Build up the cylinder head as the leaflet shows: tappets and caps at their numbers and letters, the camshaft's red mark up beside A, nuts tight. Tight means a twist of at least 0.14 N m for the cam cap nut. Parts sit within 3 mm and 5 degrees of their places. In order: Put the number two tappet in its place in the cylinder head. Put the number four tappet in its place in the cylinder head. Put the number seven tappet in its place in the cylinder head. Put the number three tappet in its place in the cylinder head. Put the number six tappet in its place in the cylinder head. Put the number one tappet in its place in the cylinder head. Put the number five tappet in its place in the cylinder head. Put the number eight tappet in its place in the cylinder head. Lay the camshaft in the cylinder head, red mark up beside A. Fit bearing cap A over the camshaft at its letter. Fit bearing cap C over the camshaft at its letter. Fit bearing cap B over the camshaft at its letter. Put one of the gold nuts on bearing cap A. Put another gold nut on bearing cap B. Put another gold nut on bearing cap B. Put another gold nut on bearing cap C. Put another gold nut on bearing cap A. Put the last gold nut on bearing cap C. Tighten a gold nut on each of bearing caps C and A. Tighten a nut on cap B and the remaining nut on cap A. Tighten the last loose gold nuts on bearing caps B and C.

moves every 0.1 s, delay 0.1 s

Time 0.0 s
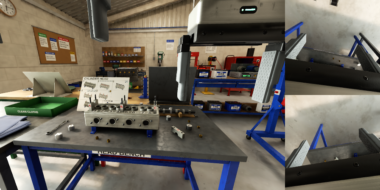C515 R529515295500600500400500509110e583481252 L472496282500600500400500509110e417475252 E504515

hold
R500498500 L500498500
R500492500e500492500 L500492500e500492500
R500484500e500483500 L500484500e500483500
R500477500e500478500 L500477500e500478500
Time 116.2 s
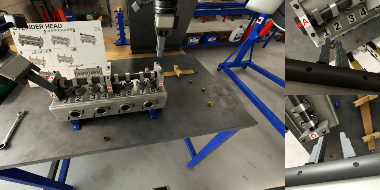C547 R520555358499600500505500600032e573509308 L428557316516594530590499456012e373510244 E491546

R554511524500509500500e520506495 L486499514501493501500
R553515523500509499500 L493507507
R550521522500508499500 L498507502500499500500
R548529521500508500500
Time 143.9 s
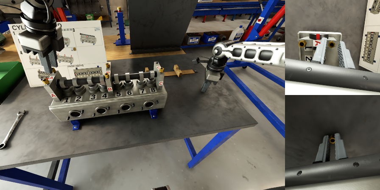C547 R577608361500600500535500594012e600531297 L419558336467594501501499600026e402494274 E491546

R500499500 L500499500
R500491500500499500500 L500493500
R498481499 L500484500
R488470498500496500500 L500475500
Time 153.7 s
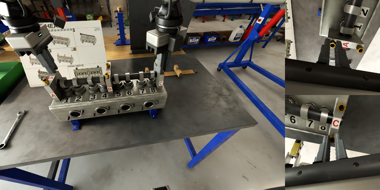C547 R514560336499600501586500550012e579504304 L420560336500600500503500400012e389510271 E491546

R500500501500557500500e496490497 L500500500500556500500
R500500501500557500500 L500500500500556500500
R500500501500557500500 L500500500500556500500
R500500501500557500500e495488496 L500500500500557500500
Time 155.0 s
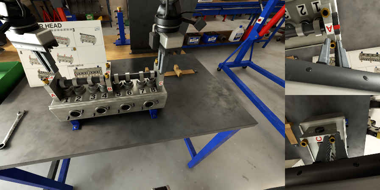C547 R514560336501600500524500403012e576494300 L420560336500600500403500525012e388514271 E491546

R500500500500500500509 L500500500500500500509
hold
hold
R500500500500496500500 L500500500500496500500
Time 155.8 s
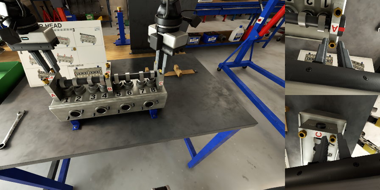C547 R514560336500600501563500423021e577496301 L420560336500600500402500481021e388513271 E491546

R500500500500440500500 L500500500500440500500e502493500
R500500500500440500500 L500500500500440500500
R500500500500441500500 L500499500500440500500
R500500500500441500500e502508503 L500500500500440499500
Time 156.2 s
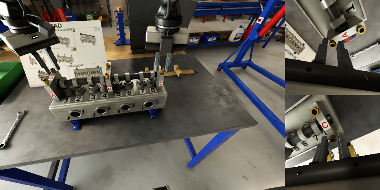C547 R514560336500600501599500510021e579502303 L420560336500600500462500408021e389511271 E491546

R500500500500440500500 L500501500500440500500
R500500500500440500500 L500500500500441500500e502494500
R500501500500441500500 L500500500500441500500
R500500500500441500500 L500500500500440500500
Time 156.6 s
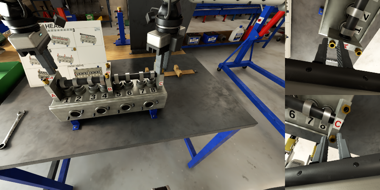C547 R514560336500600500556500583021e579505305 L420560336500600500546500411021e389509271 E491546

R500500500500440500500e501506502 L499500500500440500500
R500500500500440500500 L500499500500441500500
R500500500500441500500 L500500500500441500500e502492498
R500500500500441500500 L500501500500440500500
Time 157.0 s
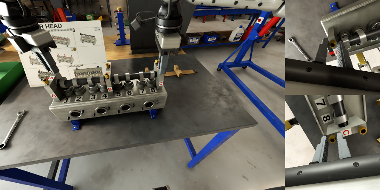C547 R514560336500600500483500599021e580508305 L420560336500600500595499467021e389508270 E491546

R500500500500440500500 L500500500500440501500
R500500500500440500500e499505502 L500500500500441500500
R500500500499440500500 L500499501500441500500
R500500500500441500500 L500499500500440500500
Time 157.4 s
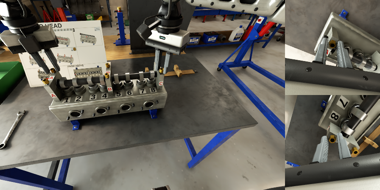C547 R514560336500600499409500541021e580511306 L420560336500600500580500561021e390504270 E491546

R500500500500441500500 L500500500500440500500e504491499
R500500500500440500500 L500500500500440500500
R500500500500440500500e500503501 L500500500500440500500
R500501500500444500479 L500500500500445500479
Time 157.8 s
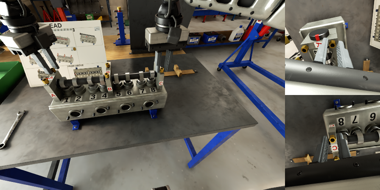C547 R514560336500600499406500466021e580514307 L420560336500600500515500599021e391502269 E491546

R500500500500465500500 L500500500500465500500
R500500500500487500500 L500500500
L500500500500498500500
R500500500500504500500 L500500500500504500500
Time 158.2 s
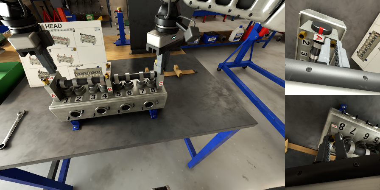C547 R514560336500600500428500430012e579515307 L420560336500600500473500596012e392500269 E491546

R500500500500524500500 L500500500500524500500
R500500500500546500500 L500500500500546500500
R500500500500558500500e500493498 L500500500500557500500
R500500500500560500500 L500500500500559500500
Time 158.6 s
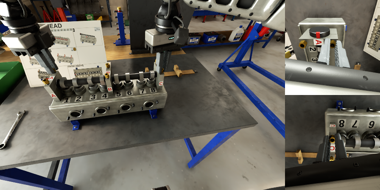C547 R514560336500600500405500469012e580514307 L420560336500600500517500598012e391502269 E491546

R500500500500559500500 L500500500500560500500e498505501
R500500500500559500500 L500500500500560500500
R500500500500560500500 L500500500500560500500
R500500500500560500500e499492498 L500500500500559500500
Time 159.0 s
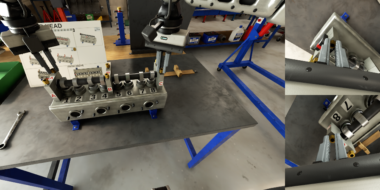C547 R514560336500600500415500553012e580511306 L420560336500600500587500550012e390504270 E491546

R500500500500559500500 L500500500500559500500
R500500500500559500500 L500500500500560500500
R500500500500560500500 L500500500500560500500e499503500
R500500500500560500500 L500500500500560500500
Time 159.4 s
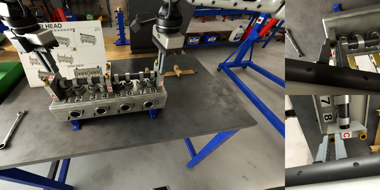C547 R514560336499600500485500599012e580509306 L420560336500600500594500466012e389508270 E491546

R500500500500560500500e498490497 L500500500500559500500
R500500500500559500500 L500500500500559500500
R500500500500559500500 L500500500500560500500
R500500500500560500500 L500500500500560500500
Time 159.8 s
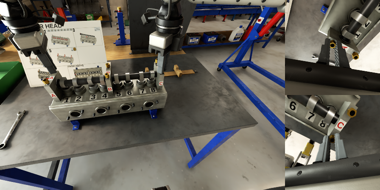C547 R514560336500600501566500575012e580505304 L420560336500600500534500406012e389509271 E491546

R500500501500560500500e497489497 L500500500500559500500e499502500
R500500501500559500500 L500500500500559500500
R500500501500560500500 L500500500500560500500
R500500501500560500500 L500500500500560500500
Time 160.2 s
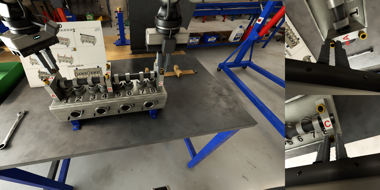C547 R514561336500600500599500486012e578501303 L420561336500600500441500419012e388512271 E491546

R500500501500560500500e496489495 L500500500500560500500
R500500501500559500500 L500500500500560500500e500501500
R500500501500559500500 L500500500500559500500
R500500500500556500500 L500500500500555500500
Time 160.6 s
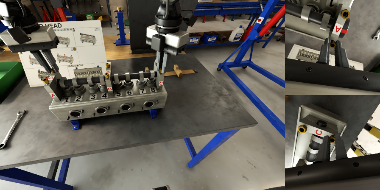C547 R514560336500600500553500415012e576496301 L420560336500600500400500493012e388513271 E491546

R500500500500536500500 L500500500500536500500
hold
R500500501500502500500
hold
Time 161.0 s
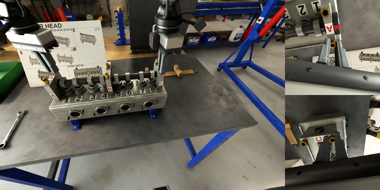C547 R514560336500600500524500403012e576494300 L420560336500600500403500525012e388514271 E491546

R500500501500500500510 L500500500500500500510
R500500500500500500509 L500500500500500500509
hold
hold
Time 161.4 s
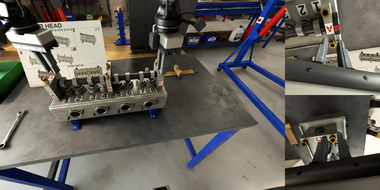C547 R514560336500600500524500403021e576494301 L420560336500600500403500525021e388514271 E491546

R500500500500496500500 L500500500500496500500
R500500501500475500500 L500500500500476500500
R500500500500453500500 L500500500500454500500
R500500500500443500500e504509503 L500500500500443500500e501494501
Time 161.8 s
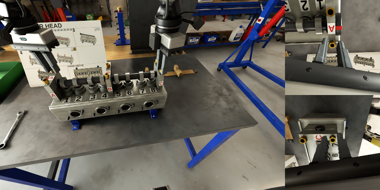C547 R514560336500600500546500411021e576495301 L420560336500600500400500502021e388514271 E491546

R500500500500441500500 L500500500500441500500
R500500500500440500500 L500500500500440500500
R500501500500440500500 L500500500500440500500
R500501500500441500500e503508503 L500500500500440500500e501494499
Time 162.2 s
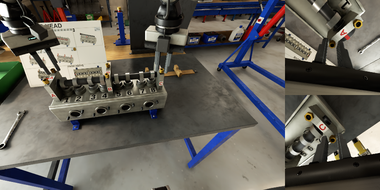C547 R514560336500600500599500489021e578501303 L420561336500600500443500418021e388512271 E491546

R500500500500441500500 L500500500500440500500
R500499500500440501500 L500500500500441500500
R500501500500440501500 L500500500500441500500
R500500500500441500500 L500500500500440500500e501494498
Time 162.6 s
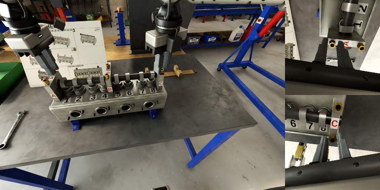C547 R514561336499600500580500560021e579504304 L420561336500600500515500401021e389511271 E491546

R500500500500441500500 L500500500501440500500
R500500500500440500500e500506502 L500500500501441500500
R500500500500440500500 L500500500500441500500
R500500500500441500500 L500500500500440500500
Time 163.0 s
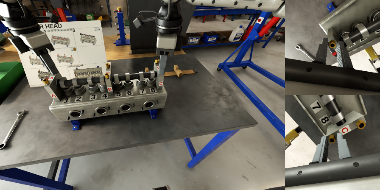C547 R514560336500600500494500600021e580508305 L420561336500600500590500457021e389508270 E491546

R500500500500441500500 L500500500500440500500e502492498
R500500500500440500500 L501500500500441500500
R500500499500440500500e500504501 L501499500500441500500
R500500500500441500500 L500500500500440500500
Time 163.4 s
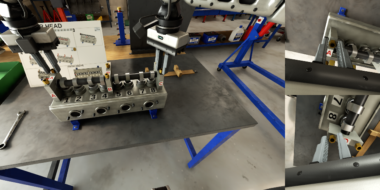C547 R514561336500600500427500568021e580511306 L420561336500600500595500532021e390506270 E491546

R500500500500441500500 L499500500500440500500
R500501500500440500500 L500500500500440500500e503492499
R500500500500440500500 L500500500500440500500
R500500500500440500500 L500500500500441500500
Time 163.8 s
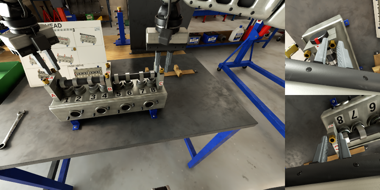C547 R514561336500600500401500488021e580513307 L420561336500600500536500593021e391503270 E491546

R500500500500445500479e500504501 L500500500500445500479
R500500500500465500500 L500500500500465500500
R500500500500486500500 L500499500500486500500
hold
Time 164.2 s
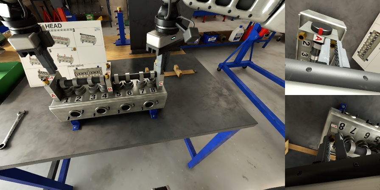C547 R514561336500600500428500431012e580515307 L420561336500600500474500596012e392501269 E491546

R500500500500504500500 L500500500500504500500
R500500500500525500500 L500500500500525500500
R500500500500547500500 L500500500500547500500
R500500500500557500500e500492498 L500500500500557500500e498504501
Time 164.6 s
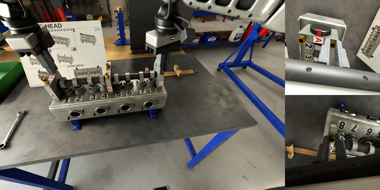C547 R514561336500600500414500449012e580515307 L420561336500600500496500600012e392501269 E491546

R500500500500559500500 L500500500500559500500
R500500500500560500500 L500500500500560500500
R500500500500560500500 L500500500500560500500
R500500500500559500500e500491497 L500500500500559500500
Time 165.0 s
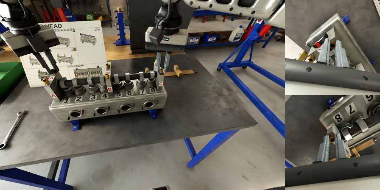C547 R514561336500600500410500543012e580512307 L420561336500600500581500559012e390505270 E491546

R500500500500559500500 L500500500500559500500
R500500500500560500500 L500500499500560500500e499504501
R499500500500560500500 L500500499500560500500
R499500500500560500500 L500500499500560500500
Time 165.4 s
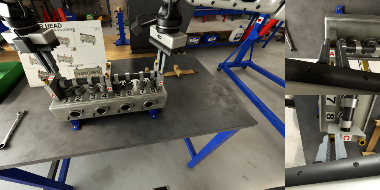C547 R514560336500600500475500597012e580508306 L420561336500600500597500476012e389507270 E491546

R499500500500559500500 L500500499500559500500
R499500500500559500500e499491497 L500500500499559500500
R499500500500560500500 L500500500499560500500
R499500501500560500500 L500500500500560500500e499502500
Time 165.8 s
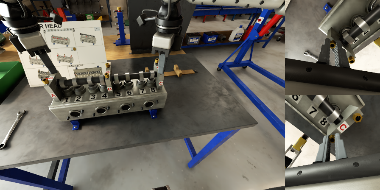C547 R514560336500600500549500587012e579506305 L420561336500600500554500416012e389509271 E491546

R499500501500559500500 L500500500500559500500
R499500501500559500500 L500500500500559500500
R500500501500560500500e497489496 L500500500500560500500
R500500501500560500500 L500500500500560500500
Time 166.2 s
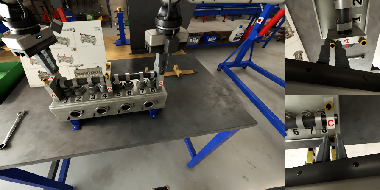C547 R514561336500600500598500519012e579503304 L420561336500600500470500405012e388511271 E491546

R500500501500560500500 L500500500500560500500
R500500501500559500500 L500500500500560500500e500501501
R500500501500559500500 L500500500500559500500
R500500501500560499500 L500500500500559500500
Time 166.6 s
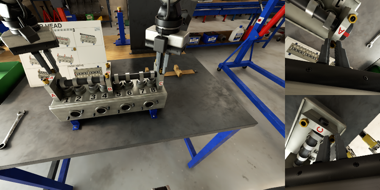C547 R514561336500600500578500437012e578499302 L420561336500600500408500462012e388513271 E491546

R500500501500556499500 L500500500500556500500
R500500501500536500500e496491496 L500500500500536500500
hold
L500500500500502500500
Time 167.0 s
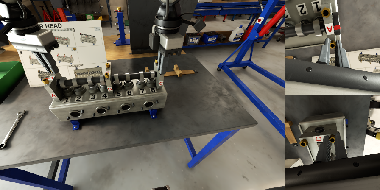C547 R514561336500600500524500403012e576495301 L420561336500600500403500525012e388514271 E491546

hold
hold
R501500501500500500510 L500500500500500500510
R501500501500500500509 L500500500500500500509
hold
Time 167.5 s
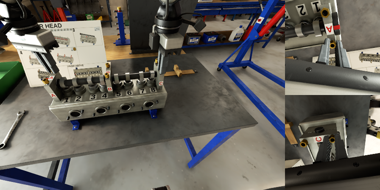C547 R514561336500600500523500403021e576494300 L420561336500600500403500525022e388515271 E491546

hold
R500500499500496500500 L500500500500496500500
R500500499500475500500 L500500500500476500500
R500500500500453500500 L500500500500454500500e501494499
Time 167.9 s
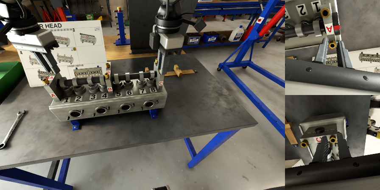C547 R514561336500600500529500404021e576495301 L420561336500600500402500519021e388514271 E491546

R499501500500443500500 L500500500500442500500
R500500500501441500500 L500499500500440500500
R500500500500440500500 L500500500500441500500
R500500500500440500500e503508503 L500500500500441500500
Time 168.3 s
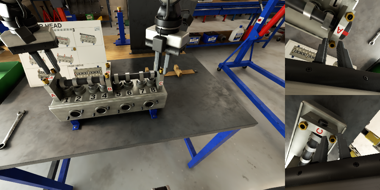C547 R514561336500600501585500447021e578499302 L420561336500600500413500450021e388513271 E491546

R500500500500441500500 L500500500500440500500
R500500500500441500500 L500500500500440500500e501493498
R500500500500440500500 L500500500500440500500
R500500500500440500500 L500500500500440500500
